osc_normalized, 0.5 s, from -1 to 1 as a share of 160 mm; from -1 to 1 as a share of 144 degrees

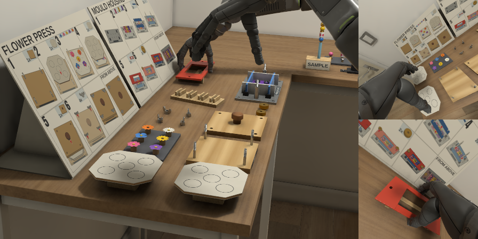R 711 -362 829, 0 0 -100, 100 0 0, 77, tips 15 1 125, 23 93 126, 6 93 125, -10 40 60, -21 39 55. L 500 307 1058, 0 0 -100, -100 0 0, 96, tips 15 12 123, 21 -106 124, 4 -106 125, -13 -107 122, -28 -104 102. Base. Camera 333 1354 1340, 23 -90 -37, -97 -25 3

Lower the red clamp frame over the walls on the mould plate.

[-0.161, 0.063, 0.335, 0.000, 0.000, 0.000, -0.30, -0.007, 0.001, -0.002, 0.000, 0.000, 0.000, 0.000, 0.000, 0.000, -0.002, 0.008, -0.018, -0.004, 0.007, -0.015, 0.002, 0.000, -0.001, 0.000, 0.000, 0.000, -1.00, 0.000, 0.000, 0.000, 0.000, 0.000, 0.000, 0.000, 0.000, 0.000, 0.000, 0.000, 0.000, 0.000, 0.000, 0.000, 0.000, 0.000, 0.000]
